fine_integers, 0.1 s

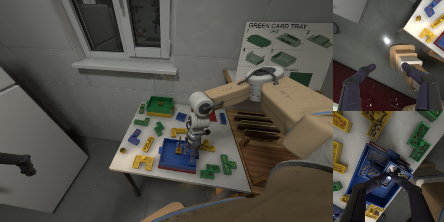R 313 -280 908, 0 0 -100, -99 12 0, 9, tips 0 -13 145, 0 12 146. L 341 265 1166, 0 0 -100, 0 -100 0, 59, tips 0 38 146, 0 -38 146. Base. Head -26 43. Camera 92 -36 1479, 66 -32 -68, -44 -90 0
31262,-27963,90772,-20802,23541,100,857,0,-1289,14547,0,1228,14634,34077,26469,116578,-31391,6,34,5936,0,3845,14575,0,-3750,14643,0,0,0,-4503,7501

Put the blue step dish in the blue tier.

31389,-27217,89430,-21370,23004,110,0,0,184,13865,0,-946,13607,34071,26537,116530,-31385,1,38,5980,0,3866,14576,0,-3758,14650,-5,-1,-2,-4497,7505
